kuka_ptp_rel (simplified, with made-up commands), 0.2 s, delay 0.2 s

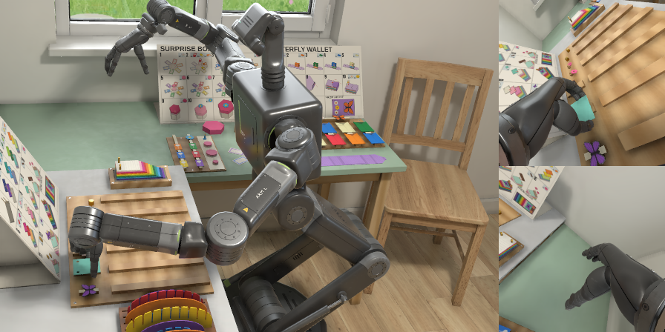R joints 100 99 -59 122 -88 84 -156, 369 -429 255, 0 0 -100, 100 0 0, 96, tips 15 -12 123, 21 106 124, 4 106 125, -13 107 122, -28 104 102. L joints 75 39 -60 64 104 -85 -75, 568 230 27, 0 -1 -100, 7 100 -1, 52, tips 15 -13 124, 23 -80 125, 6 -80 125, -10 -42 56, -22 -41 51. Torso joints 192. Base. Camera 711 1493 1060, -33 -80 -50, -94 33 10

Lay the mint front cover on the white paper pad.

L: PTP_REL {A1 -0.57, A2 -1.03, A3 -0.12, A4 7.01, A5 -1.63, A6 2.35, A7 7.39}
L: GRIP(36.9)
L: SET_thumb({thumb_x 0.1, thumb_y 1.0, thumb_z 0.5})
L: SET_middle({middle_x -0.5, middle_y -1.0, middle_z 1.0})
